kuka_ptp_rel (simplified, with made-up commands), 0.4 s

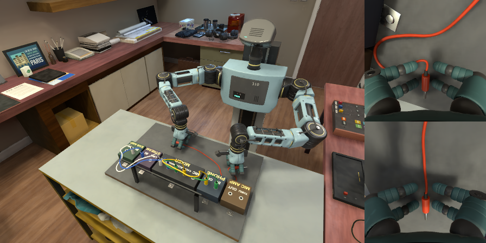R joints 87 57 -92 108 87 -87 51, 456 -231 12, -1 0 -100, 100 0 -1, 22, tips 19 -19 109, 19 19 109, -19 19 109, -19 -19 109. L joints 74 23 -75 89 75 -98 92, 490 61 13, 1 0 -100, -87 -49 -1, 23, tips 19 20 109, 19 -19 109, -19 -19 109, -19 19 109. Torso joints 575. Base. Camera 1128 170 777, -69 -40 -61, -48 88 -4

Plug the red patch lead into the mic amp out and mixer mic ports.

R: PTP_REL {A1 -0.73, A2 -0.29, A3 -0.32, A4 -0.47, A5 -0.58, A6 0.72, A7 -0.13}
R: GRIP(7.0)
R: SET_thumb({thumb_x 0.0, thumb_y 8.6, thumb_z -0.2})
R: SET_index({index_x 0.0, index_y -8.0, index_z -0.4})
R: SET_middle({middle_x 0.0, middle_y -7.7, middle_z -0.8})
R: SET_ring({ring_x 0.0, ring_y 7.9, ring_z -0.2})
L: PTP_REL {A1 -0.68, A2 -0.08, A3 -0.21, A4 -0.55, A5 -0.40, A6 0.77, A7 -0.50}
L: GRIP(14.7)
L: SET_thumb({thumb_x 0.0, thumb_y -8.5, thumb_z -0.5})
L: SET_index({index_x 0.0, index_y -1.1, index_z -0.9})
L: SET_middle({middle_x 0.0, middle_y 8.0, middle_z -0.1})
L: SET_ring({ring_x 0.0, ring_y -8.0, ring_z -0.5})
